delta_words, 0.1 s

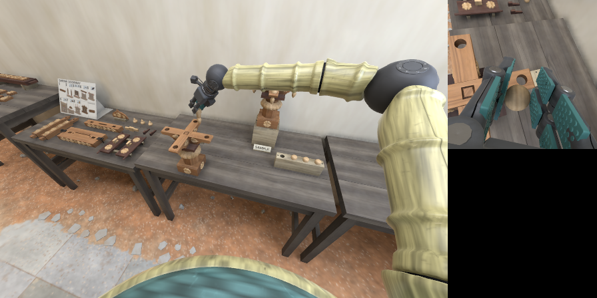R -129 386 723, -47 74 48, 72 0 69, 30. Base. Head 9 43. Camera 735, 0 68 74, 100 0 0

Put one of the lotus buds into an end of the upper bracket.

R left 9 down 2 away 14 close 30 B500500500 E499500
